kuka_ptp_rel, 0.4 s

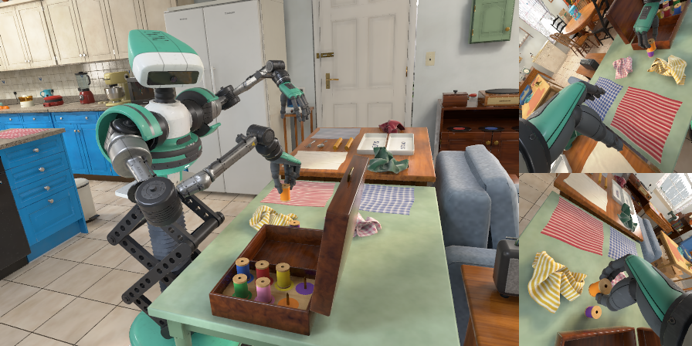R joints 67 38 -55 111 75 -73 -8, 470 -20 149, 1 0 -100, 35 94 0, 25, tips 15 25 125, 24 65 125, 6 66 126, -10 43 56, -22 42 51. L joints 97 98 -62 121 110 -75 -9, 399 336 304, 0 0 -100, -82 57 0, 96, tips 15 12 123, 21 -106 124, 4 -106 125, -13 -107 122, -28 -104 102. Torso joints 218. Base. Camera 815 -1042 564, -37 87 -32, 93 36 -9

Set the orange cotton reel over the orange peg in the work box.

R: PTP_REL {A1 -2.71, A2 8.98, A3 5.88, A4 -3.77, A5 8.90, A6 -0.52, A7 -12.68}
R: GRIP(10.3)
